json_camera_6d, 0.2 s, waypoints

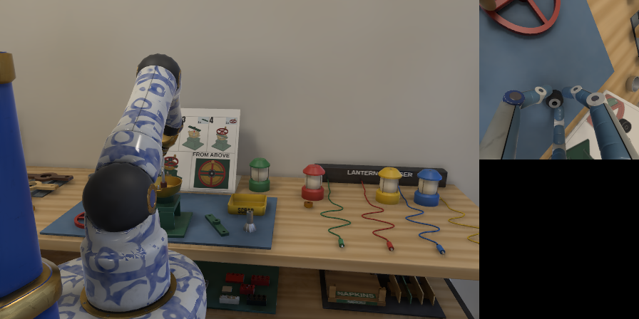R -323 96 1294, -48 81 34, -24 -50 83, 26, tips 0 -21 147, 12 7 147, -24 14 147. Base. Camera 503, 0 -96 -28
{"arm": {"position": [-0.323, 0.096, 1.294], "rotation": [-0.844, -0.318, -0.432, -0.240, -0.497, 0.834], "gripper": 0.026, "thumb": [0.000, -0.021, 0.147], "index": [0.012, 0.007, 0.147], "middle": [-0.024, 0.014, 0.147]}, "base": [0.000, 0.000, 0.000]}

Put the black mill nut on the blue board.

{"arm": {"position": [-0.323, 0.089, 1.295], "rotation": [-0.733, -0.467, -0.494, -0.167, -0.580, 0.797], "gripper": 0.022, "thumb": [0.000, -0.020, 0.147], "index": [0.007, 0.004, 0.147], "middle": [-0.023, 0.013, 0.146]}, "base": [0.000, 0.000, 0.000]}
